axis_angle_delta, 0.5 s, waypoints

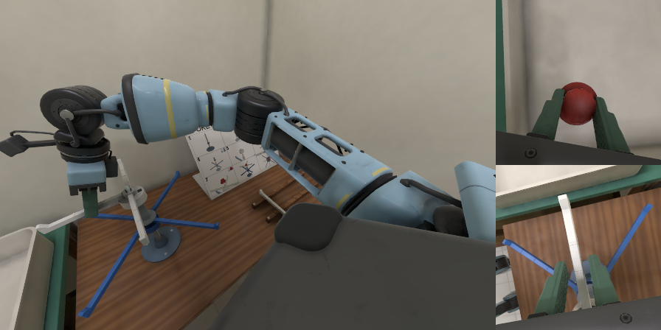R 584 -21 1008, 8 37 -93, 98 -19 0, 26. L 554 417 935, 37 -18 -91, -45 -89 -1, 34. Base. Head -50 38. Camera 180 -66 1297, 51 -60 -61, -76 -65 0

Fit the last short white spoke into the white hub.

right position: -2.5 -7.5 5.7; rotation: -0.35 -0.33 -0.87 23.2
left position: 0.0 0.0 0.0; rotation: -0.44 -0.75 0.49 0.4; gripper: 2.2
base: 0.0 0.0 0.0
